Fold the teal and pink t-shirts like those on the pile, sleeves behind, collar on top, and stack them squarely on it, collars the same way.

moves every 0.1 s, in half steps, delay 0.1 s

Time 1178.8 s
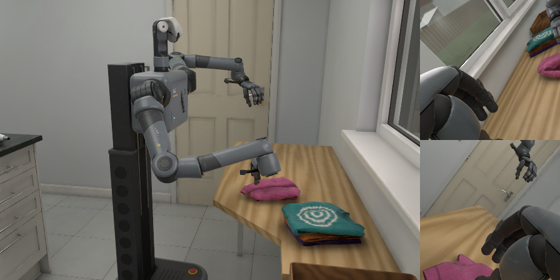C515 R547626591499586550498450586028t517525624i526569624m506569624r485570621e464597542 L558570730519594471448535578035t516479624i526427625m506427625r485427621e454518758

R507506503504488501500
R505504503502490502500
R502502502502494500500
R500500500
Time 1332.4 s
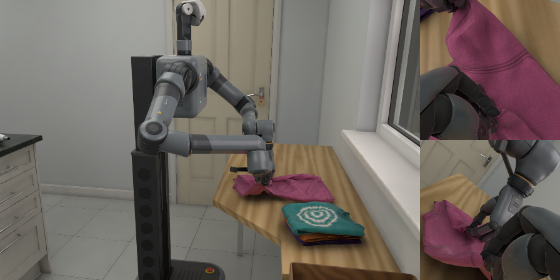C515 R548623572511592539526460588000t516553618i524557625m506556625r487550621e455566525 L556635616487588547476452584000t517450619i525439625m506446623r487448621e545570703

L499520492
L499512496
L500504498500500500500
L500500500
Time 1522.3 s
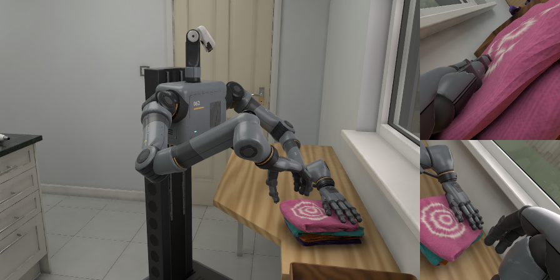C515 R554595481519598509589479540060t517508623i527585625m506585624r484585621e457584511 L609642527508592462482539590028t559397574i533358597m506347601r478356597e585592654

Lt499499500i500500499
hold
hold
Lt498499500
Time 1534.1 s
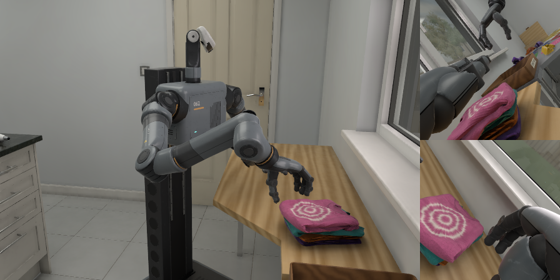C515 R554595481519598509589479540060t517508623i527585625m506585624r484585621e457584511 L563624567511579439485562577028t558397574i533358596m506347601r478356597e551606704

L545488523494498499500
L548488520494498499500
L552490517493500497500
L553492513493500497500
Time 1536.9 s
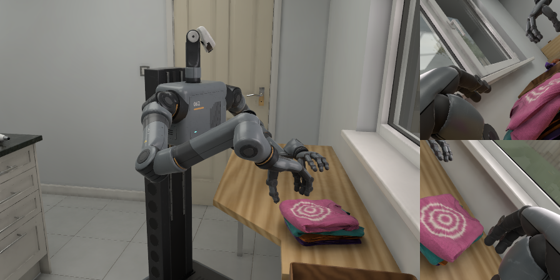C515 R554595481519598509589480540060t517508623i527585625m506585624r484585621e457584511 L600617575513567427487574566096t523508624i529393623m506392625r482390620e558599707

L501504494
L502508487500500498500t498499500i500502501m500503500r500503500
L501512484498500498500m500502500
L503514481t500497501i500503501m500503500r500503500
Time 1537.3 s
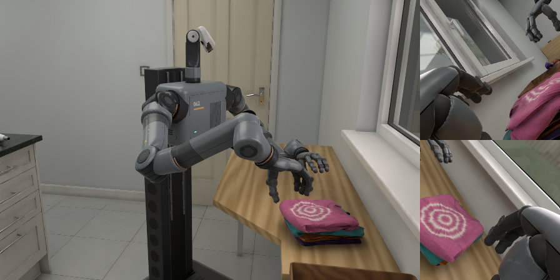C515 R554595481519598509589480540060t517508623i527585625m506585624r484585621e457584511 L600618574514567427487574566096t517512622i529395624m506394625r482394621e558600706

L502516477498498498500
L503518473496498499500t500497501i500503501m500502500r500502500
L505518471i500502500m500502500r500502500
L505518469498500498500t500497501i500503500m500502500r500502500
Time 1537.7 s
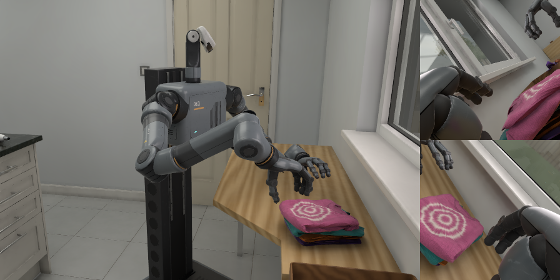C515 R554595481519598509589480540060t517508623i527585625m506585624r484585621e457584511 L601621569515565426488576564095t517509623i529398625m506397625r482397621e557605700

L505520469498500498500t500495501i500501500m500501500r500502500
L504520467496500501500t500487502i500504501m500503500r500503500
L504518467t500498500i500501500m500500499
L505518469498500498500t500493501i500506501m500503500r500502500
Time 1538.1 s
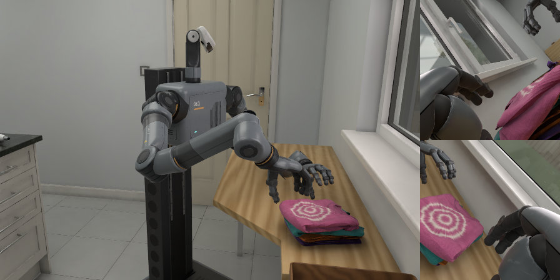C515 R554595481518598509589480540060t517508623i527585625m506585624r484585621e457584511 L603626562515563424488577562087t517503624i528400625m506399625r483400621e557610693

L507516470t499505499i500499499
L505516473t500498500i500501500r500501500
L504514475498500500500t500491501i500504501m500504501r500501500
L504512477t500501500i500501500m500501500
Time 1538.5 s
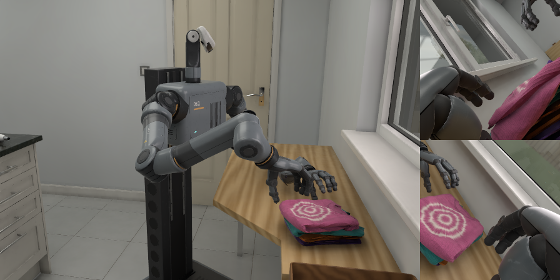C515 R554595481518598509589480540060t517508623i527585625m506585624r484585621e457584511 L604629555515562423489578561083t517501625i528403625m506401625r483402621e558613686

L502508479t500494501i500505501m500503500
L502506486t500506499i500496499m500500499
L503504493t500496500i500501500m500502500
L502500498t500490500i500504500m500503500
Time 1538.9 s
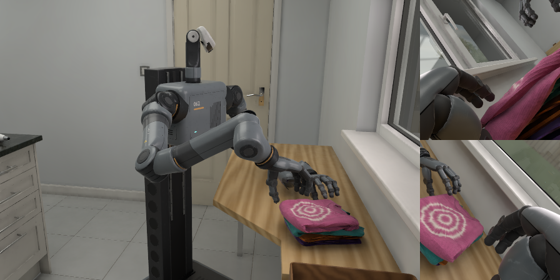C515 R554595481518598509589480540060t517508623i527585625m506585624r484585621e457584511 L605632550515562423489579561075t517497625i528407626m506404625r483402621e558614681

Lt500505498i500498499m500499500
Lt500509498
hold
hold
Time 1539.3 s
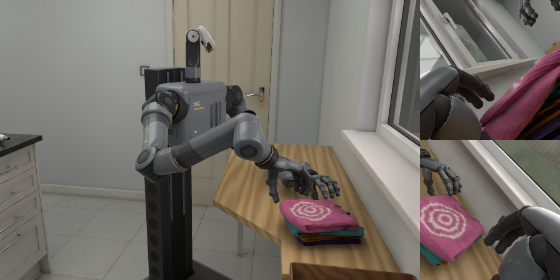C515 R554595481519598509589480540060t517508623i527585625m506585624r484585621e457584511 L605632550515562423489579561077t517498624i528405625m506404625r483402621e558615680

L500502500500498500500i500499500m500499500
L500504500500496500500
L500504498502496502500t500502500i500498500m500498500r500499500
L498506498504496501500i500499500
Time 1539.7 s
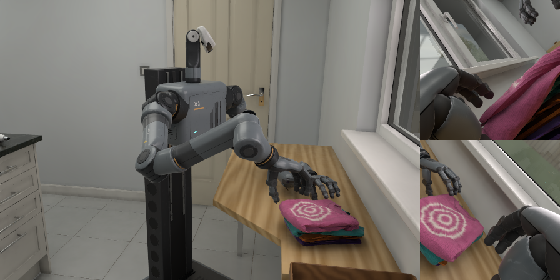C515 R554595481518598509589480540060t517508623i527585625m506585624r484585621e457584511 L605632550516562423488578561084t517504623i528402625m506403624r483402621e556615680

L497506496504494501500t500503500i500498500m500497500r500497500
L499506494502494502500r500498500
L499506494502494500500i500498500m500498500r500498500
L499508492504496499500i500499500
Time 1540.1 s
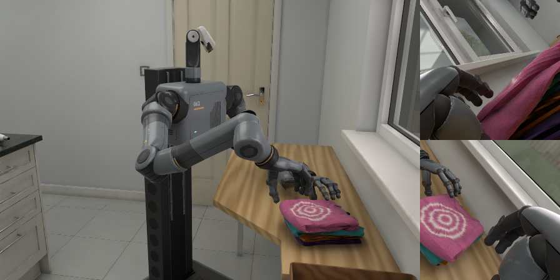C515 R554595481519598509589480540060t517508623i527585625m506585624r484585621e457584511 L605633549518564425484577562090t517507623i528400625m506400624r483400621e555616679

L498504490
L498504490t500501500
L500504488t500502500
L502504486500498500500
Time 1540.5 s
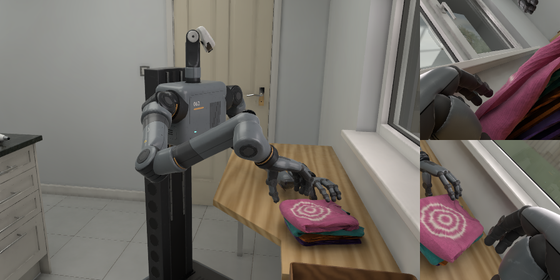C515 R554595481519598509589479540060t517508623i527585625m506585624r484585621e457584511 L605634548520565427483576563090t516506623i529399625m506399624r483400621e554617677

L502506487
L502506487
L502506487t501502499
L504506487
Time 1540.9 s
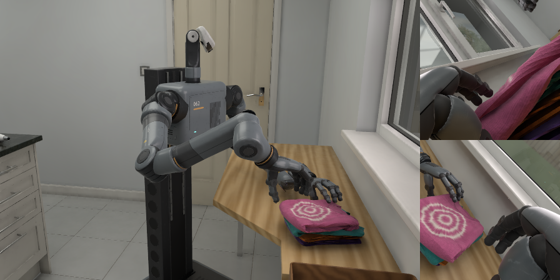C515 R554595481519598509589479540060t517508623i527585625m506585624r484585621e457584511 L605634545521566428483575563091t516507624i529399625m506399624r483399621e554617675

L504506487498500500500
L502506487t501503499
Lt501503499
L502506498t501503499
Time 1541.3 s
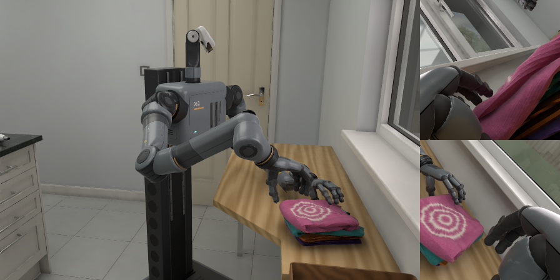C515 R554595481519598509589479540060t517508623i527585625m506585624r484585621e457584511 L605634543520566427483575563091t517506623i529399625m506399624r483399621e555618672

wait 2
L502504498t501502499
L504504497t502500500
L504502497t502497501
L503500495498502500500t502495502
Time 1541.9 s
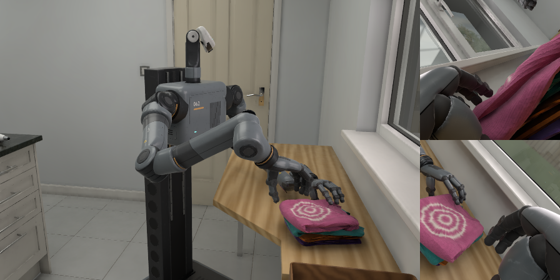C515 R554595481519598509589479540060t517508623i527585625m506585624r484585621e457584511 L606634542520566427483575563091t518507622i529399625m506399624r483399621e555618672

L503498493
L503496493498500500500t501497501
L501496494t500498500
L501496494498500500500
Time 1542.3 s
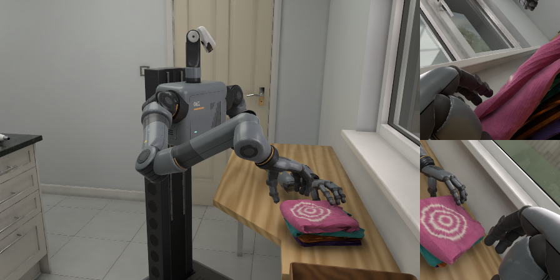C515 R554595481518598509589480540060t517508623i527585625m506585624r484585621e457584511 L606634541520565427483576563088t519504624i529399625m506399624r483399621e556617671

L499494494496500499500
L500494498494500499500t499498500
L500490500494500499500
L500486502493500497500
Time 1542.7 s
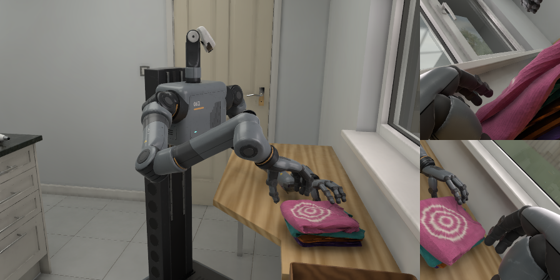C515 R554595481519598509589480540060t517508623i527585625m506585624r484585621e457584511 L606633540520563425483578561088t518504623i529399625m506399624r483399621e555618670

L500484502491500497500t499500500
L500484502491500497500t499504500
L500484502494498499500
L499484504494500499500
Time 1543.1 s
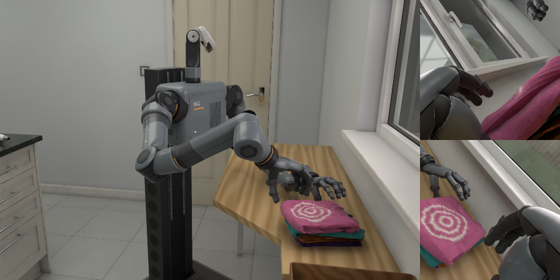C515 R554595481519598509589480540060t517508623i527585625m506585624r484585621e457584511 L606629540521558421485581556089t517505624i529399625m506399624r483399621e553619670

L501484504494500499500t500501500
L500486502494500499500
L500488500496500499500
L500488502496500499500
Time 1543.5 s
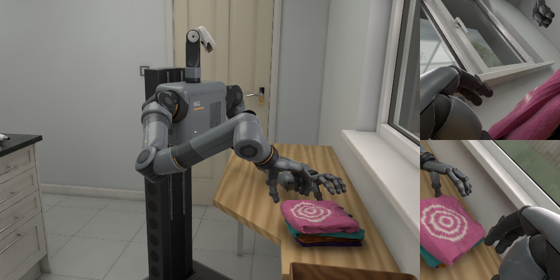C515 R554595481519598509589480540060t517508623i527585625m506585624r484585621e457584511 L606626541521554419485584552091t516507624i529399625m506399624r483399621e551620670

L500488502
L500492502
hold
hold
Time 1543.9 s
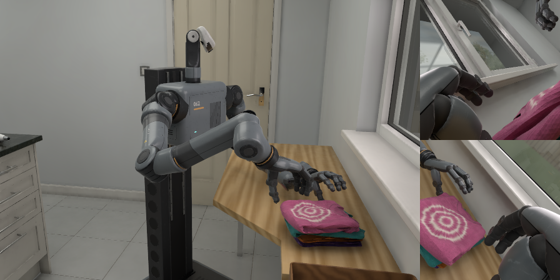C515 R554595481519598509589479540060t517508623i527585625m506585624r484585621e457584511 L606624541522553418486585551091t516507624i529399625m506399624r483399621e551620670

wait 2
L498500500
L498502502
L498504502
L499504504502500500500
L497506507504500499500
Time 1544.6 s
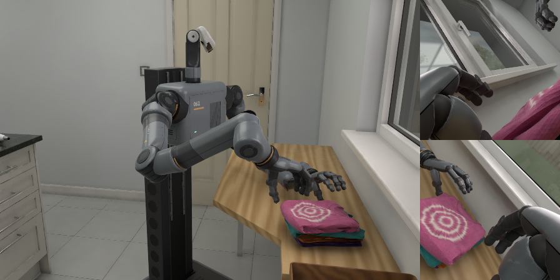C515 R554595481519598509589479540060t517508623i527585625m506585624r484585621e457584511 L606624541522553418486585551091t516507624i529399625m506399624r483399621e551620670

L497506509504500499500
L498506511504500501500
L498508511504500501500
L496510515506500501500
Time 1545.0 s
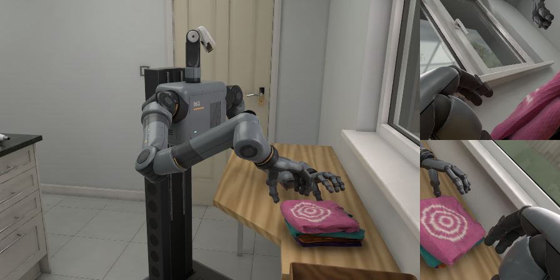C515 R554595481519598509589479540060t517508623i527585625m506585624r484585621e457584511 L606625543522556420486583554091t516507624i529399625m506399624r483399621e551619672

L497510519509500503500
L496508521509500503500
L496504523511500502500
L493498528511500502500
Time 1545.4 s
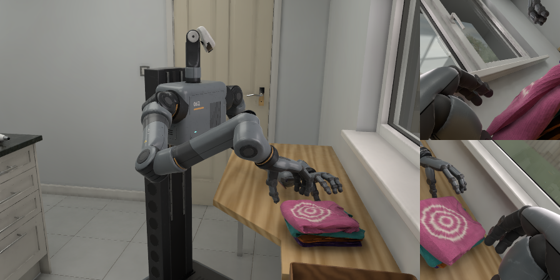C515 R554595481519598509589479540060t517508623i527585625m506585624r484585621e457584511 L605628547521560423484580558091t516507624i529399625m506399624r483399621e553618677

L491494532511500504500
L489494532513500504500
L490494534515500504500
L488494535515502504500
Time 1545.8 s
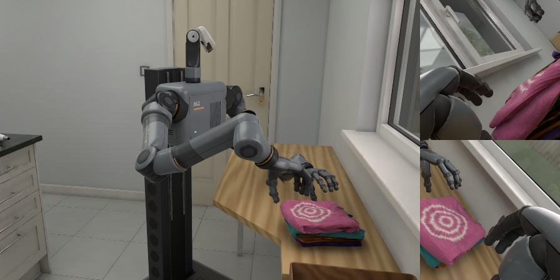C515 R554595481519598509589479540060t517508623i527585625m506585624r484585621e457584511 L603627554520567429482574565091t516507624i529399625m506399624r483399621e557613686

L487492533513502504500
L487494531513502504500
L487494531515502504500e534450535
L487494531515502504500e536446532
